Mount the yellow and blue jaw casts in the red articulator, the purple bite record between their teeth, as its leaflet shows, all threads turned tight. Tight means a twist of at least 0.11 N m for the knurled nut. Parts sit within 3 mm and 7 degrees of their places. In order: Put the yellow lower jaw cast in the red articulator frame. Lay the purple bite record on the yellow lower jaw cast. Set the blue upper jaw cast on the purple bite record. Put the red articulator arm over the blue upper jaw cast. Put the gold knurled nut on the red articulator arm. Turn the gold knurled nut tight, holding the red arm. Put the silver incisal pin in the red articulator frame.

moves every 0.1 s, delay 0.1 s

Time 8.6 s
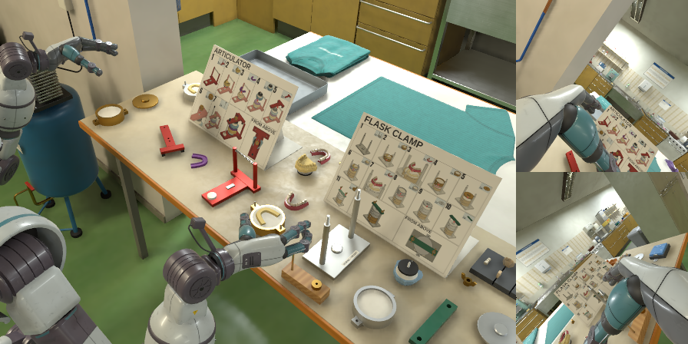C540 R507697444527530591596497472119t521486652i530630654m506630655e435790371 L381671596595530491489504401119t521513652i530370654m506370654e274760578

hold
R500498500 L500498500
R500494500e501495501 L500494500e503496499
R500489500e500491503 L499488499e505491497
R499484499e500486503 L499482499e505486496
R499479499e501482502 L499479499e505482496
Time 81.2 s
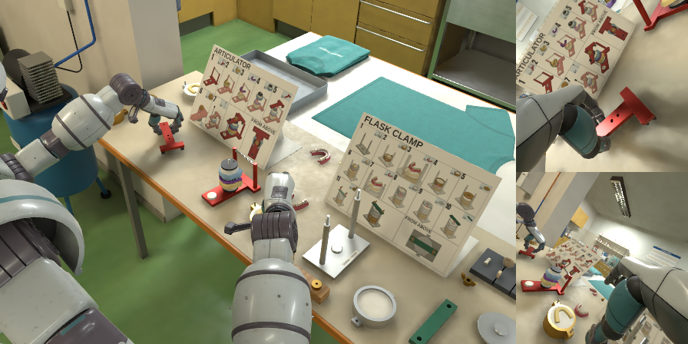C540 R512707473511584553517446582068t522500653i521622655m508554593e490696311 L417748614490595530405500468026t522466653i530420654m506419654e311733528

Rt500510500i500490500 L497451503
Rt500509496i500490500 L496444504500500500500
Rt501511489i500490497 L495441503
Rt502511482i500490491 L496440502
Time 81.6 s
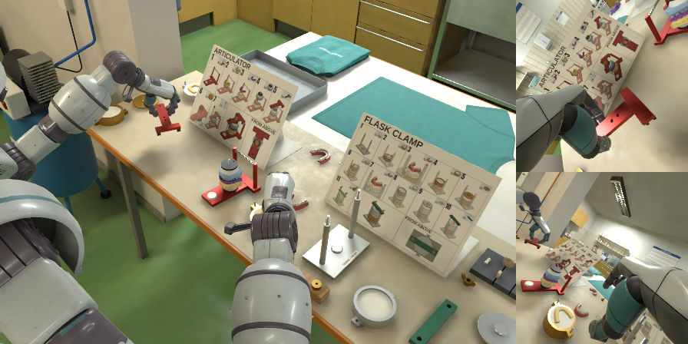C540 R512707473511584553517446582047t522513651i521608655m508554593e490696311 L416727615490595530405500468026t522466653i530420654m506419654e313727535

Rt502507486i502490486 L498440500
Rt501503492i501495491 L500440497e516478520
Ri501496492 L502441495
Rt500502499i500500501 L504441492500498500500
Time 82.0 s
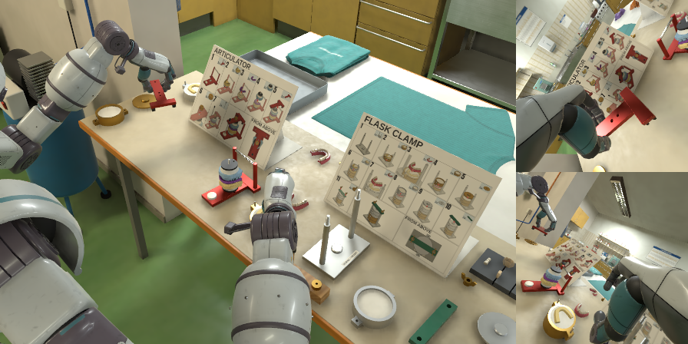C540 R512707473511584553517446582032t524523635i523596642m508554593e490696311 L415703615490595530405500468026t522466653i530420654m506419654e317718543

Rt500504499i500497501m500500498 L506443490500496500500
Rt500500499i501498496m500500499 L508444487499493500500
Rt500501501i501496497m500500499 L510446484499489500500
Rt500505501i501494498m500500496 L514448479500485500500e527469518
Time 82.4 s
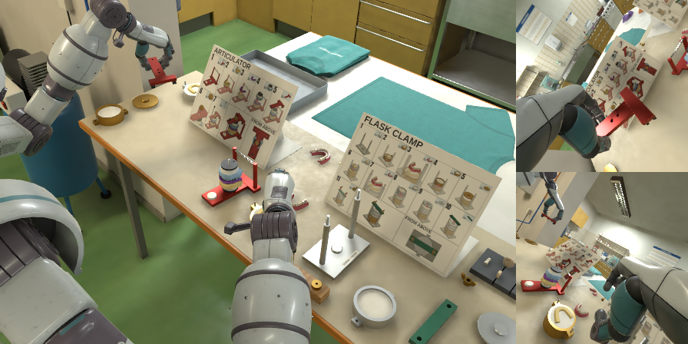C540 R512707473511584553517446582028t524525634i524592639m509554592e490696311 L417680610488595529408500461026t522466653i530420654m506419654e325707551

Rt500499500i500501498m500500501 L517451476500482500500e517458522
Rt500499500i500500499m500500501 L519454473500480500500e510448525
Rt500502500i500498499m500500499 L520460471500480500500e510446523
Rt500498500i500502499m500500501 L520470471500483500500e513454517
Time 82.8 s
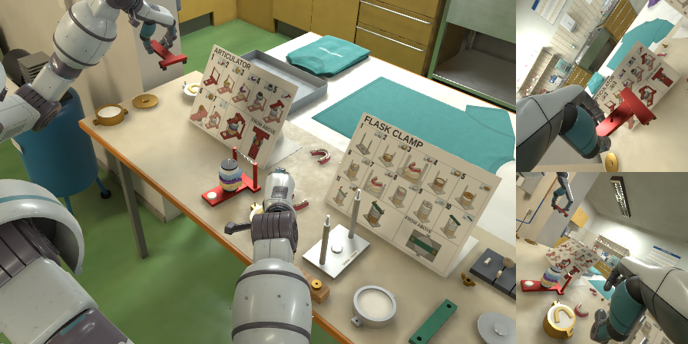C540 R512707473511584553517446582027t524525635i524591637m509554592e490696311 L424661600481595525421500439026t522466653i530420654m506419654e333691560

L519478474499486499500e507455514
L518483475499487499500e498446514
R500499500 L517486475499487499500e493438514
L518490474499488499500e495436510
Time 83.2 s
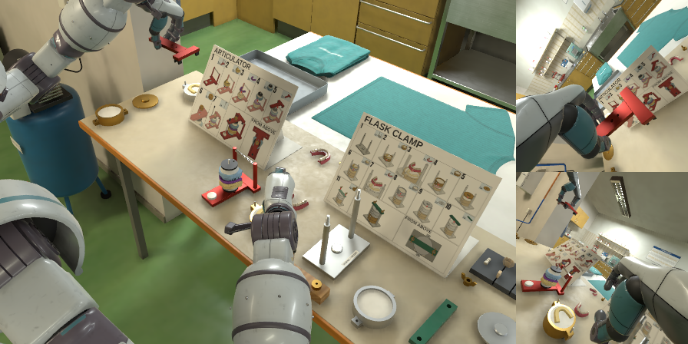C540 R512707473511584553517446582029t524524634i524593636m508554593e490696311 L431652588476595521436501423026t522466653i530420654m506419654e336671566

L519495473499488499500e500439506
L521496472499487499500e506438503
L523503470499486499500e514439499
L525507468499485499500e519442496
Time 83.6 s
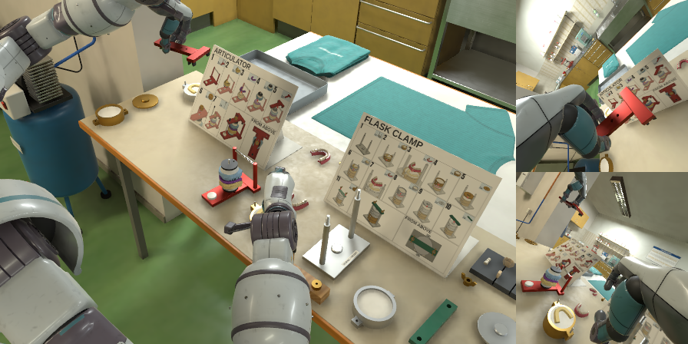C540 R512707473511584553517446582029t524524634i524593636m508554593e490696311 L439650577472595516451500413026t522466653i530420654m506419654e336645569

L527512464499483499500e528441491
L528521463499481499500e535448488
L528527464500480499500e541457485
L526534466500479499500e544469484
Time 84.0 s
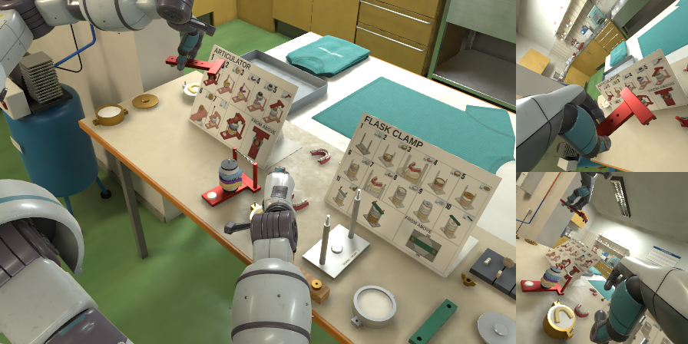C540 R512707473511584553517446582029t524524634i524593636m508554593e490696311 L449657562470595508475500403026t522466653i530420654m506419654e347622566

L524538470500479500500e545480484
L522542473499480500500e544487484
L520544476499480500500e541488483
L518546477500480499500e542487480
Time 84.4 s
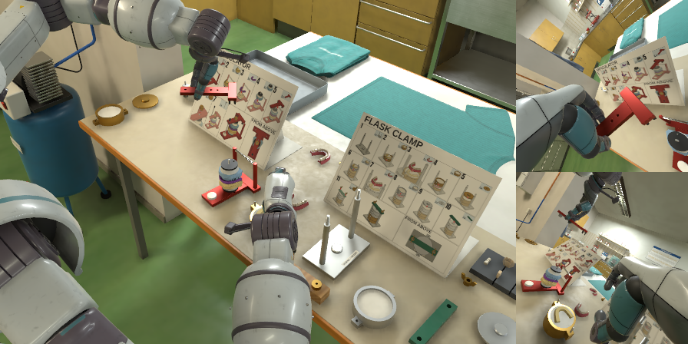C540 R512707473511584553517446582029t524524634i524593636m508554593e490696311 L459673550469595499504500400026t522466653i530420654m506419654e365612559

L516548480500480499500e542485477
L515550482500479500500e543488475
L514553485500479500500e542496476
L513554487500479499500e537515484
